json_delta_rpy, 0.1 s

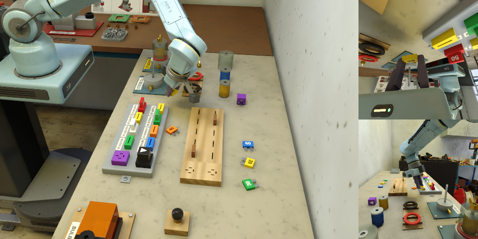R 559 -126 66, -31 28 -91, -54 -84 -7, 27. Camera 709 -975 620, -11 79 -61, 99 14 0

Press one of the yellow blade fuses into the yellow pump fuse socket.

{"arm": {"position": {"x": -1.4, "y": -2.7, "z": 8.7}, "rotation": {"roll": -0.5, "pitch": -3.6, "yaw": 1.1}, "grip": 0.00}}
